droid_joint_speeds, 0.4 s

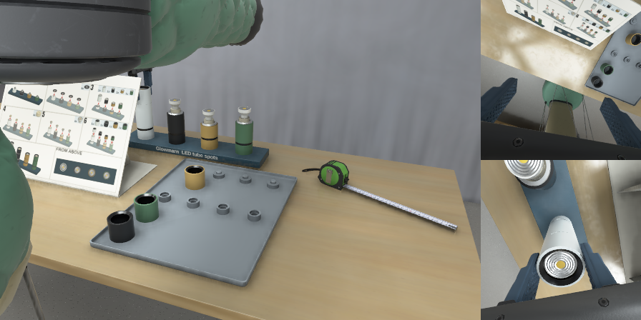R joints 83 6 -92 53 85 -83 153, 983 87 167, 0 0 -100, -97 26 0, 51. L joints 108 50 -89 122 -73 97 -106, 619 175 482, 0 0 -100, 0 -100 0, 110. Torso joints 814. Camera -150 -400 511, 89 14 -43, 16 -99 1

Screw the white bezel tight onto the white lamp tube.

[0.01, -0.01, -0.03, -0.02, 0.04, 0.02, 0.36, 0.44, 0.00, 0.00, 0.00, 0.00, 0.00, 0.00, -0.01, 0.00, 0.000]
